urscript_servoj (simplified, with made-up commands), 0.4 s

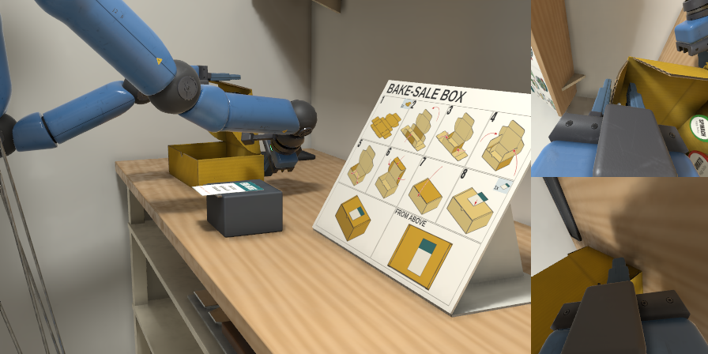R joints -9 40 42 51 -73 4, 664 48 893, 8 76 -64, -7 -64 -77, 0. L joints -17 -4 118 -24 -27 -68, 607 99 1093, 99 -11 -2, -2 0 -100, 30. Torso joints 705. Base. Camera -134 -1301 1196, 50 84 -20, 86 -51 -1
right: servoj([-0.1648, 0.7055, 0.7251, 0.8837, -1.2709, 0.0683])
right: rq_move(255)
left: servoj([-0.2947, -0.0663, 2.0515, -0.4168, -0.4729, -1.1845])
left: rq_move(173)
set_torso([0.705])
set_base([0.000, 0.000, 0.0000])

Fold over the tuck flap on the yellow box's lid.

right: servoj([-0.1643, 0.7102, 0.7147, 0.8849, -1.2676, 0.0638])
right: rq_move(254)
left: servoj([-0.3124, -0.0007, 2.3255, -0.2206, -1.0721, -1.3999])
left: rq_move(133)
set_base([0.000, 0.000, -0.0002])
